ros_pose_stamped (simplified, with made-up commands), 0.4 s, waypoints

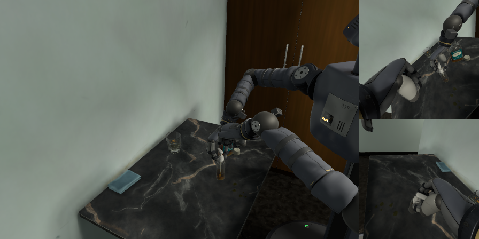R 456 -207 863, -3 40 -92, 100 6 0, 22, tips 15 28 125, 21 65 125, 4 65 125, -12 65 122, -27 66 109. L 475 -74 1008, -1 -26 -96, -45 86 -23, 0, tips 21 -44 80, 17 -48 124, 6 -44 75, -10 -40 66, -22 -38 60. Camera 819 651 1542, -19 -86 -47, -97 24 -5
right_pose: {position: {x: 0.4556, y: -0.2073, z: 0.8626}, orientation: {x: -0.671, y: -0.713, z: -0.139, w: 0.150}}
right_gripper: {position: 0.0218}
right_thumb: {thumb_x: 0.0151, thumb_y: 0.0280, thumb_z: 0.1246}
right_index: {index_x: 0.0208, index_y: 0.0648, index_z: 0.1254}
right_middle: {middle_x: 0.0043, middle_y: 0.0648, middle_z: 0.1253}
right_ring: {ring_x: -0.0122, ring_y: 0.0653, ring_z: 0.1218}
right_little: {little_x: -0.0274, little_y: 0.0663, little_z: 0.1088}
left_pose: {position: {x: 0.4754, y: -0.0736, z: 1.0078}, orientation: {x: 0.231, y: -0.964, z: 0.127, w: 0.037}}
left_gripper: {position: 0.0000}
left_thumb: {thumb_x: 0.0208, thumb_y: -0.0440, thumb_z: 0.0802}
left_index: {index_x: 0.0173, index_y: -0.0481, index_z: 0.1243}
left_middle: {middle_x: 0.0061, middle_y: -0.0437, middle_z: 0.0748}
left_ring: {ring_x: -0.0101, ring_y: -0.0402, ring_z: 0.0662}
left_little: {little_x: -0.0222, little_y: -0.0385, little_z: 0.0597}

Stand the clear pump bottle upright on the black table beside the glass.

right_pose: {position: {x: 0.4555, y: -0.2073, z: 0.8625}, orientation: {x: -0.671, y: -0.713, z: -0.139, w: 0.150}}
right_gripper: {position: 0.0051}
right_thumb: {thumb_x: 0.0155, thumb_y: 0.0344, thumb_z: 0.1235}
right_index: {index_x: 0.0210, index_y: 0.0603, index_z: 0.1248}
right_middle: {middle_x: 0.0043, middle_y: 0.0613, middle_z: 0.1250}
right_ring: {ring_x: -0.0122, ring_y: 0.0568, ring_z: 0.1218}
right_little: {little_x: -0.0275, little_y: 0.0590, little_z: 0.1088}
left_pose: {position: {x: 0.4754, y: -0.0737, z: 1.0078}, orientation: {x: 0.231, y: -0.964, z: 0.127, w: 0.037}}
left_thumb: {thumb_x: 0.0208, thumb_y: -0.0441, thumb_z: 0.0802}
left_index: {index_x: 0.0167, index_y: -0.0474, index_z: 0.1245}
left_middle: {middle_x: 0.0063, middle_y: -0.0437, middle_z: 0.0753}
left_ring: {ring_x: -0.0101, ring_y: -0.0401, ring_z: 0.0666}
left_little: {little_x: -0.0220, little_y: -0.0383, little_z: 0.0604}
